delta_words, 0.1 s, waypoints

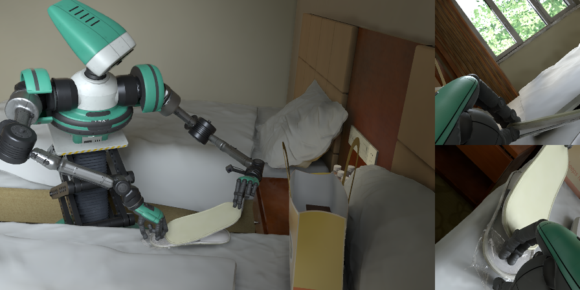R -182 800 1290, -4 100 0, 99 4 15, 24, tips 15 27 124, 24 66 125, 6 67 125, -10 40 66, -21 39 59. L 106 694 1341, -23 67 -71, 20 75 64, 0, tips 15 -35 124, 23 -46 124, 6 -47 126, -10 -43 56, -22 -42 51. Camera 819, 2 34 94, 100 -5 0

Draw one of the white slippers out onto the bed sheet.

R down 1 tipaway 0t500500500i500500501m500499500r500500499l500500500 L up 4 near 2 tipaway 0t505461479i493518491m497520486r500501501l500500500
